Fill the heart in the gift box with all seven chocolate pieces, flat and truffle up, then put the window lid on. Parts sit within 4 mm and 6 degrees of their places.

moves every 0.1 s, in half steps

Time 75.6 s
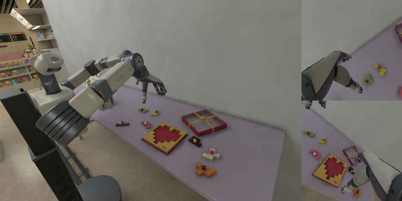C526 R492575417500600500569500572096t515488623i521606624m504606625r487607622l472604602e435549331 L475583515500600500431500428096t515512623i521394624m504394625r487393622l472396602e381551527

hold
R500496500 L500496500
R500486500e500486500 L500486500e500486500
R500474500e500472500 L500472500e500472500
R500460500e500458500 L500458500e500458500
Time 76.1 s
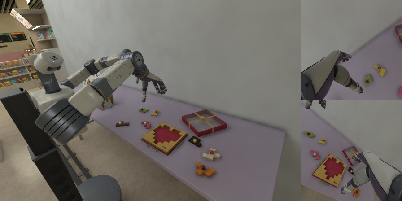C526 R492572417500600500569500572096t515488623i521606624m504606625r487607622l472604602e435546331 L475580515500600500431500428096t515512623i521394624m504394625r487393622l472396602e381548527

R500448500e502452501 L500450500e501452498
R500440500e502448501 L500442500e500446497
R500442500e502448501 L500442500e500446497
R500450500e500450500 L500448500e500450500
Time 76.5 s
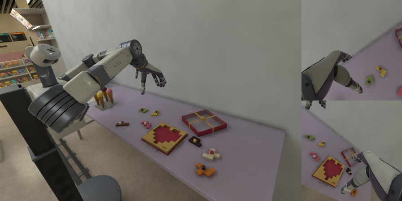C526 R492561417500600500569500572096t515488623i521606624m504606625r487607622l472604602e435537331 L475570515500600500431500428096t515512623i521394624m504394625r487393622l472396602e381538527

R500450500e500450500 L500450500e500450500
R500450500e500450500 L500452500e500450500
R500450500e500452500 L500452500e500450500
R500454500e500454500 L500454500e500454500
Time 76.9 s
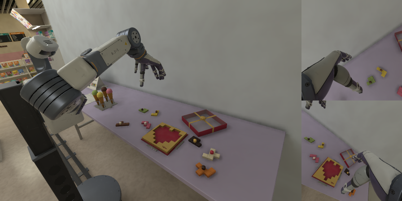C526 R492552417500600500569500572096t515488623i521606624m504606625r487607622l472604602e435527331 L475560515500600500431500428096t515512623i521394624m504394625r487393622l472396602e381529527

R500454500e500454500 L500452500e500454500
R500454500e500454500 L500452500e500454500
R500454500e498454499 L500456500e500454500
R500456500e500454500 L500456500e500456500
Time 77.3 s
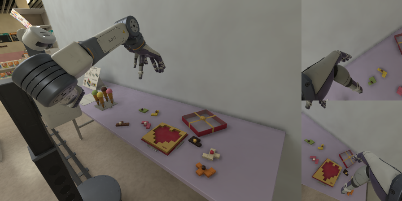C526 R492543417500600500569500572096t515488623i521606624m504606625r487607622l472604602e435518331 L475551515500600500431500428096t515512623i521394624m504394625r487393622l472396602e381520527

R500458500e498454499 L500458500e499456502
R500464500e498456499 L500464500e499458504
R500478500e498468496 L500478500e499470504
R500490500
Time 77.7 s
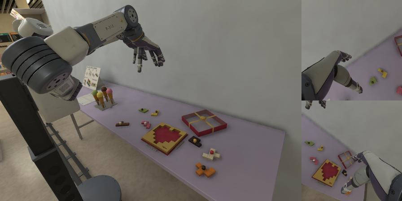C526 R492536417500600500569500572096t515488623i521606624m504606625r487607622l472604602e435510331 L475544515500600500431500428096t515512623i521394624m504394625r487393622l472396602e381512527

hold
hold
hold
hold
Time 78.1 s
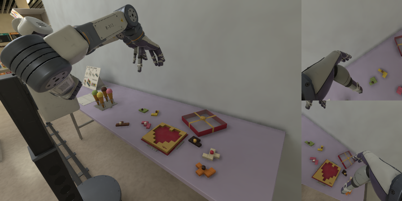C526 R492536417500600500569500572096t515488623i521606624m504606625r487607622l472604602e435510331 L475544515500600500431500428096t515512623i521394624m504394625r487393622l472396602e381512527

hold
B500493491
R500500500 L500500500 B500480475
B500467460
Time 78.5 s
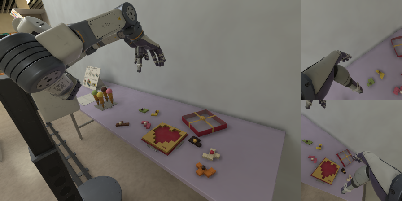C526 R493535409501600499572500569096t515488623i521606624m504606625r487607622l472604602e434509326 L480544508501600499428500431096t515512623i521394624m504394625r487393622l472396602e386512524

B501462455
B502470464
B502485482
hold
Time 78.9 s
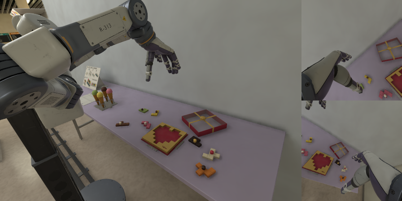C526 R503537384499600501578500562096t515488623i521606624m504606625r487607622l472604602e433510310 L499544484499600501422500438096t515512623i521394624m504394625r487393622l472396602e405512511

hold
hold
hold
hold
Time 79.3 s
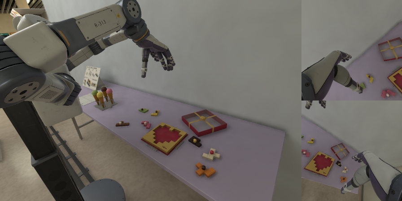C526 R500535389500600500578500563096t515488623i521606624m504606625r487607622l472604602e432509311 L495544489500600500422500437096t515512623i521394624m504394625r487393622l472396602e404512512

hold
hold
hold
hold
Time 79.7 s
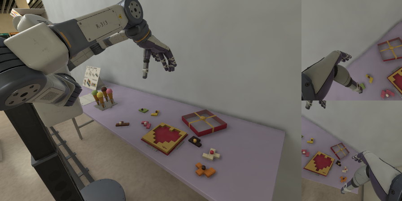C526 R500535389500600500578500563096t515488623i521606624m504606625r487607622l472604602e433510310 L495544489500600500422500437096t515512623i521394624m504394625r487393622l472396602e404512512

hold
hold
Ri499500500m500493500r500499500
Ri497500500m500467494r500480501l501492504
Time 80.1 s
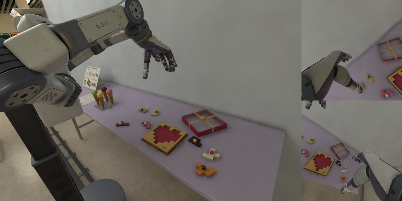C526 R501536388500600500578500563096t515488623i521606624m504602625r487606622l472604602e432510310 L496544488500600500422500437096t515512623i521394624m504394625r487393622l472396602e404512512

Ri495500500m501444473r501448487l503463506
Ri495500500m502448456r502437457l507439486
Rm502471460r502457447l507445457 L500500500
Rm501491477r502484459l505472452
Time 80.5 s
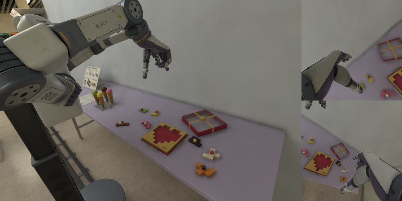C526 R500536388500600500578500563072t515488623i515605624m506545582r489540576l480539578e432510310 L496544488500600500422500437096t515512623i521394624m504394625r487393622l472396602e404512512

Rm501497492r501498486l501496471
Rm500499494r500500498l500501493
Rm500500496r500500498l500500498
R500500500r500501497l500500498
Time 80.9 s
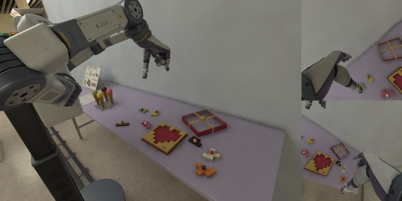C526 R500536388500600500578500563072t515488623i515605624m506543575r490540568l479539561e432510310 L496544489500600500422500437096t515512623i521394624m504394625r487393622l472396602e404512512

R508504499502498501500r500500498l500500498
R524512497504496501500r500500498
R544526495509494502500r500500499
R562542495512490502500
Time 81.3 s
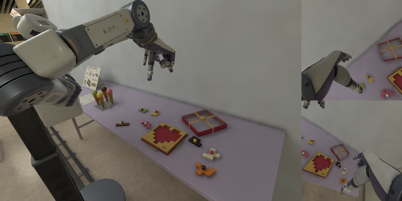C526 R506539388499600504576498565072t515488623i515605624m506543574r490540566l479539560e435512310 L495544489500600500422500437096t515512623i521394624m504394625r487393622l472396602e404512512

R578560495513488503500e555564499
R592580499514486502500e569578505
R601604507512484502500e577586515
R602626518510480501500e580586526
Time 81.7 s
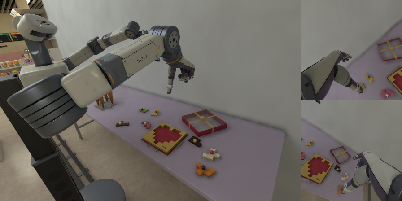C526 R523555389496599512569494572072t515488623i515605624m506543574r490540566l479539560e448526311 L496544488500600500422500437096t515512623i521394624m504394625r487393622l472396602e404512512

R598646530506478500500e584592537
R589658546501476498500e582590548
R577664557495476496500
R561668564491474495500
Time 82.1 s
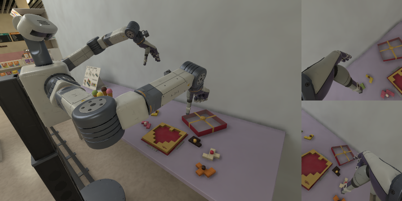C526 R540585397495599512557493582072t515488623i515605624m506543574r490540566l479539560e464543320 L496544488500600500422500437096t515512623i521394624m504394625r487393622l472396602e404512512

R546658567490474494500e564566567
R533642567488474493500e554552566
R525614560489476491500
R514594551489480491500
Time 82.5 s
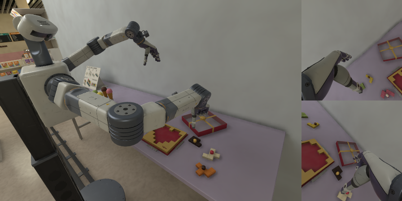C526 R546611410497600504541498591072t515488623i515605624m506543574r490540566l479539560e475555333 L496544488500600500422500437096t515512623i521394624m504394625r487393622l472396602e404512512

R508568538491484492500
R502542523494490495500e513512524
R501520511
hold
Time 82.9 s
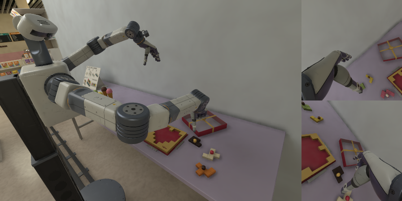C526 R547619414500600500536500593072t515488623i515605624m506543574r490540566l479539560e478559339 L496544488500600500422500437096t515512623i521394624m504394625r487393622l472396602e404512512

hold
hold
hold
R500506500t500511502i500483502
R500514500
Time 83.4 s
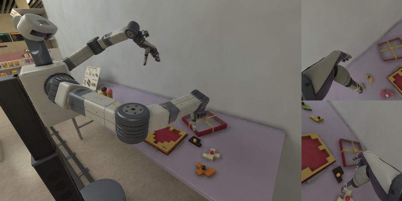C526 R547620414500600500536500593062t515493624i515596625m506543574r490540566l479539560e478559339 L496544488500600500422500437096t515512623i521394624m504394625r487393622l472396602e404512512

R500530500t500512501i500485501
R500544500t500510500i500490500
R501562498t500509500i500489500
R501570498t500510500i500489500
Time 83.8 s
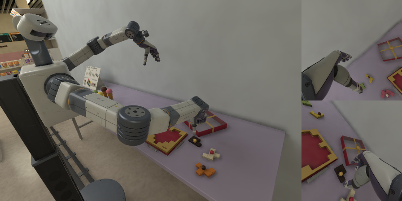C526 R547629414500600500536500593042t515506625i515581626m506543574r490540566l479539560e478562341 L496544488500600500422500437096t515512623i521394624m504394625r487393622l472396602e404512512

R500568500t500510500i500489500
R498558499t500509500i500488500
R498540499t500508500i500494500
R500524500t500509500i500494500
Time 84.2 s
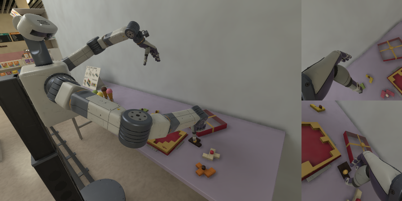C526 R547639413500600500536500593025t515516625i515570626m506543574r490540566l479539560e478567343 L496544488500600500422500437096t515512623i521394624m504394625r487393622l472396602e404512512

Rt500510500
R500504500t500502499i500495499
R500500500t501512497i502485496m500500498r500500498l500501498
Rt500505499i500496499m500500499r500500499l500500499
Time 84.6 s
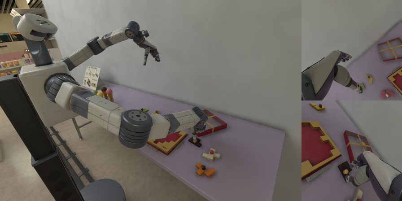C526 R547640413500600500536500593010t516526623i516560624m506543573r490540565l479539559e478567343 L496544488500600500422500437096t515512623i521394624m504394625r487393622l472396602e404512512

Rt501513497i501491497m500500498r500500498l500500498
R500506500t499499501i498508502m500500501r500500501l500500501
R500516500
R500526500i499508502
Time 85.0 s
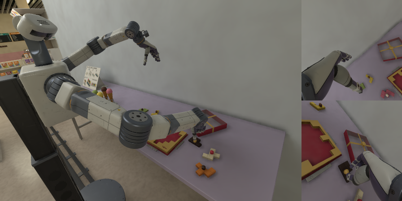C526 R547642414500600500536500593010t515529624i515564625m506543574r490540566l478539559e478568344 L496544488500600500422500437096t515512623i521394624m504394625r487393622l472396602e404512512

R500532500
R501530498t500505500i500495500
R500524500i500496500
R500516500t500505500i500495500e503500505
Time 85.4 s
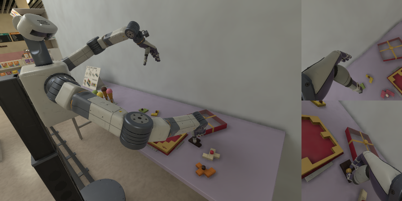C526 R547647414500600500536500593006t515532624i515562625m506543574r490540566l478539559e478571346 L496544488500600500422500437096t515512623i521394624m504394625r487393622l472396602e404512512

Rt500504500i500501500
Rt500502499i500497499
Rt500506498i501492497m500500498r500500498l501500498
Rt501510497i502486496m500500497r500500497
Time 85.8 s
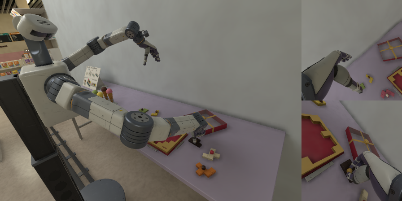C526 R547647413500600500536500593005t515533624i515561625m506543573r490540565l479539559e479570346 L496544488500600500422500437096t515512623i521394624m504394625r487393622l472396602e404512512

Rt501511497m500500497l501500497
Ri502489497m500500497r500500497
Rt502512497m500500497r500500497l500500498
Rm500500497r500500497l500500498
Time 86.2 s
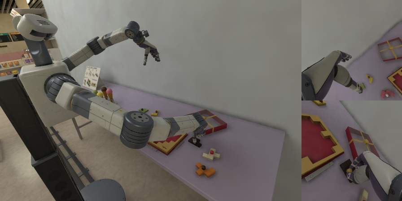C526 R547647413500600500536500593004t515533624i516560625m506544569r490540562l479539556e479570346 L496544488500600500422500437096t515512623i521394624m504394625r487393622l472396602e404512512

R500498500m500500497r500500497l500500498
R500492500
R500484500m500500497r500501497l500501498
R496468502498502499500
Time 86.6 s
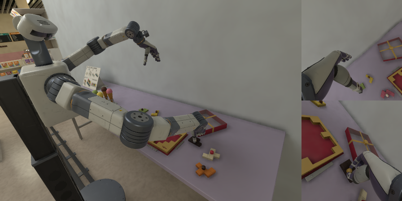C526 R547646413500600500536500593004t515533624i516560625m507544566r490540559l479540553e479569345 L496544488500600500422500437096t515512623i521394624m504394625r487393622l472396602e404512512

R489454507498508499500t501511496m500500497l500501498
R473446519499522502500
R455450532499536502500m500501498r499501499l500501498
R442462540500546500500
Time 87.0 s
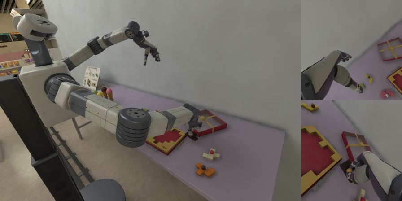C526 R541636417500600499551501586004t515533624i516560625m507544564r490541557l478541551e478563340 L496544488500600500422500437096t515512623i521394624m504394625r487393622l472396602e404512512

R438478542500548500500
R440490544502548501500r500501499
R439496545502552501500
R432498550500558500500
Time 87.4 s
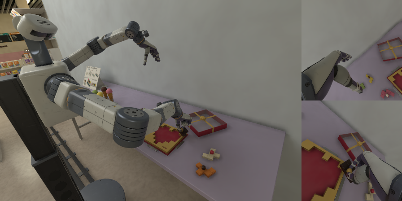C526 R528634426499600499576501565005t515533624i516560625m507545563r490542556l478542551e477561338 L496544488500600500422500437096t515512623i521394624m504394625r487393622l472396602e404512512

R424498556500566500500
R415500564501572498500
R407500571501580498500
R404502571500582500500
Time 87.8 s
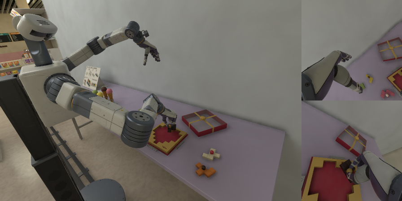C526 R511634438500600500597500522005t515533624i516560625m507545563r490542556l478542551e479570347 L496544488500600500422500437096t515512623i521394624m504394625r487393622l472396602e404512512

R409502567500578500500
R419506560499568502500
R433508548497554500500
R453512531497538500500
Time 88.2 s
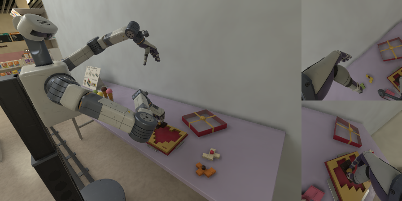C526 R497635449500600500598500481005t515533624i516560625m507545563r490542556l478542551e481584368 L496544489500600500422500437096t515512623i521394624m504394625r487393622l472396602e404512512

R472514518497522500500
R488510508499510502500
hold
R500502500
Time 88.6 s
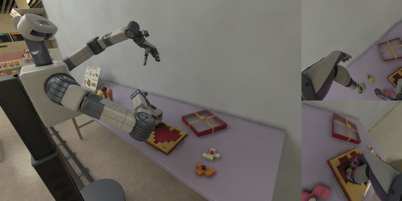C526 R495636450500600500596500474005t515533624i516560625m507545563r490542556l478542551e479588374 L496544488500600500422500437096t515512623i521394624m504394625r487393622l472396602e404512512

R500500500500500500500t502511497r500501500
hold
R499504502
R497512503500502500500
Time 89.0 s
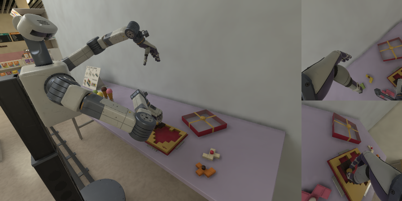C526 R494637450500600500596500473005t516533624i516560625m507545563r490543556l478542551e479588374 L496544488500600500422500437096t515512623i521394624m504394625r487393622l472396602e404512512

R497522503500504500500
R497526503e499506504
R499526502
R500522500
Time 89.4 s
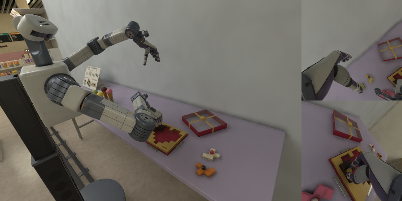C526 R494642451500600500596500472005t516533624i516560625m507545563r490543556l478542551e479589375 L496544489500600500422500437096t515512623i521394624m504394625r487393622l472396602e404512512

R500518500
R498516499
R500514500
R500512500
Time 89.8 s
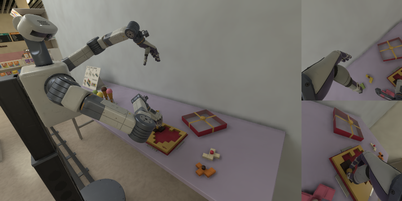C526 R494645451500600500596500472005t516533624i516560625m507545563r490543556l478542551e478591375 L496544488500600500422500437096t515512623i521394624m504394625r487393622l472396602e404512512

R500508500
hold
hold
Rt502507498i501493498
Rt500501500i500499500
Rt500498500i500502500
Rt500498500i500502500
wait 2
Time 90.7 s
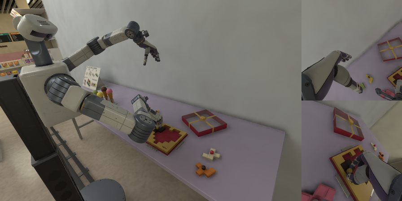C526 R494646451500600500596500472008t516530624i516562625m507545563r490543556l478542551e478591375 L496544488500600500422500437096t515512623i521394624m504394625r487393622l472396602e404512512

R502498501t500498500i500502500
R500490500
R499476504i500503500m500500502r500499502l500499501
R494458513500496500500t500499500i499502500m500499506r500498504l501498505
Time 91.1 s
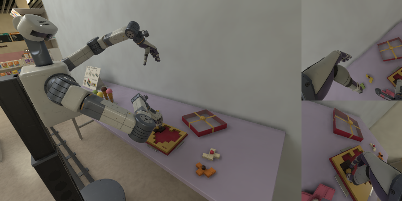C526 R494643451500600500596500472011t515529624i516565625m507545564r490542557l478541551e478591375 L496544488500600500422500437096t515512623i521394624m504394625r487393622l472396602e404512512

R486452535500492500500t500499500m500500506r500499503l500499504
R469460574500484500500i499501500r500499506l501498504e506494565
R456476609500478500500m500501504l500499505e498502595
R446490630500472500500m500500502r500499505e491504613
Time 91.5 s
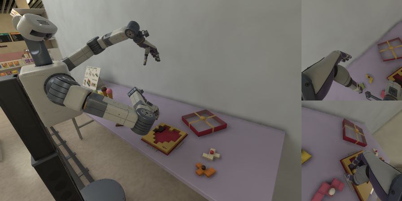C526 R488636466500600500599500483013t515528624i515566625m507545570r490541563l478539557e479590386 L496544488500600500422500437096t515512623i521394624m504394625r487393622l472396602e404512512

R446498632500472500500m500500502r500500502e483506614
R445500634500470500500m499500502r500500502e476502613
R445498631501470498500r500500501e470496611
R445500631501470498500e464492608
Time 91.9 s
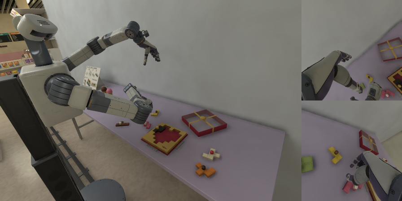C526 R477636492500600499600500503013t515528624i515567625m506544573r490541566l478539559e475590408 L496544488500600500422500437096t515512623i521394624m504394625r487393622l472396602e404512512

R445500631501472498500m500500501e458488606
R445506631502472501500e452486604
R449510619502474501500m500499501
R459520596502478501500
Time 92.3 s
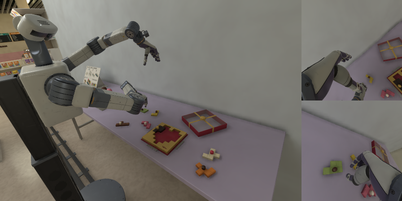C526 R467637516500600499598500521012t515528624i515567625m506544573r490540566l478539559e466587428 L496544489500600500422500437096t515512623i521394624m504394625r487393622l472396602e404512512

R471524569501484498500
R485528540m500500501
R494522516
R500512503502500501500
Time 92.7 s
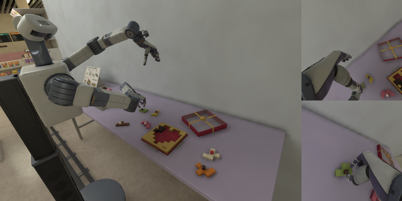C526 R464642523500600499597500526012t515528624i515567625m506543574r490540566l478539559e459588435 L496544488500600500422500437096t515512623i521394624m504394625r487393622l472396602e404512512

R500504500
hold
hold
R499508502e503494503
R499516502e502492504
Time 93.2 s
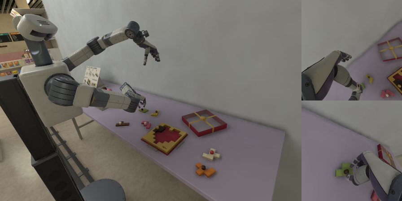C526 R463642523500600500597500526012t515528624i515567625m506543574r490540566l478539559e459588435 L496544488500600500422500437096t515512623i521394624m504394625r487393622l472396602e404512512

R499522502e500494503
R500524500t500504500i500495500e500496503
R500522500
R500516500i501495500
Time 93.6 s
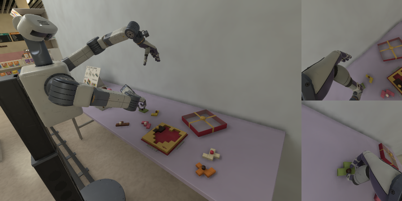C526 R464647523500600500597500526008t515530624i515563626m506543574r490540566l478539559e459587436 L496544488500600500422500437096t515512623i521394624m504394625r487393622l472396602e404512512

Rt500503500i501494500
Rt500503500i500499500
Rt500501500i500497499
Rt500505498i500494497m500500498r500500499l501500499
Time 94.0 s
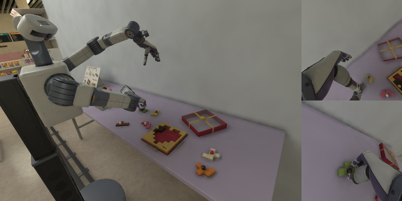C526 R463647523500600500597500526006t515532624i516562626m506544575r490540566l478539559e459587436 L496544488500600500422500437096t515512623i521394624m504394625r487393622l472396602e404512512

Rt501510497i502488496m500500497r500500497l501501497
Rt501512496i502488496
Rm500500497r500500497
Rm500500497r500500497l501500498
